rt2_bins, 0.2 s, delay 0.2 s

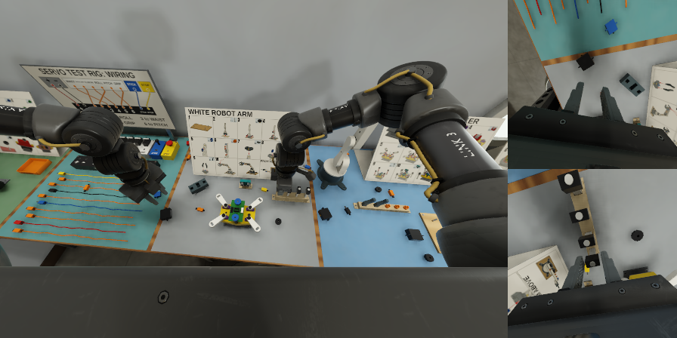R 443 -104 886, 0 0 -100, -100 9 0, 32. L 378 326 945, 0 -1 -100, 88 -48 0, 32. Base. Head 0 55. Camera 123 0 1475, 57 0 -82, 0 -100 0

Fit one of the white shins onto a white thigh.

0 128 128 128 128 128 128 255 128 128 128 128 128 128 180 128 128 128 128 128
